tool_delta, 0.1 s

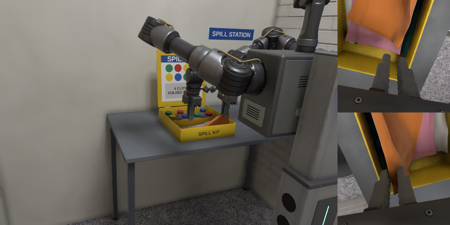R 305 421 1218, -3 100 9, -35 -10 93, 13. L 122 421 1152, -3 100 7, 35 8 -93, 13. Base. Camera 1340, 1 33 94, 100 -4 0

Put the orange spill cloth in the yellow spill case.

R500508479509500500500 L500494479493500500500
